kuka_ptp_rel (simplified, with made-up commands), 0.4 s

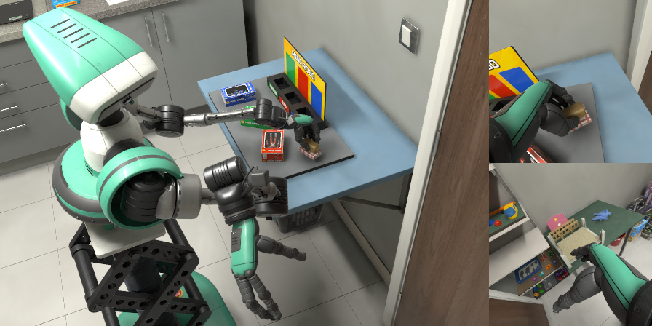R joints 73 12 43 133 106 102 -139, 182 -605 407, 52 -53 -66, -80 -57 -18, 96, tips 15 -12 123, 21 106 124, 4 106 125, -13 107 122, -28 104 102. L joints 45 12 -44 87 7 -69 64, 620 3 72, 20 -29 -94, -96 -23 -14, 20, tips 15 -29 124, 21 -64 126, 4 -63 125, -12 -62 122, -28 -61 109. Torso joints 285. Base. Camera -55 -1046 1179, 28 67 -69, 89 -45 -8

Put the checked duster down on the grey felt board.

R: PTP_REL {A1 -0.07, A2 -0.07, A3 -0.01, A4 -0.05, A5 -0.01, A6 -0.03, A7 0.12}
L: PTP_REL {A1 -0.94, A2 0.24, A3 -0.35, A4 -1.31, A5 -0.21, A6 2.75, A7 -0.32}
L: GRIP(4.7)
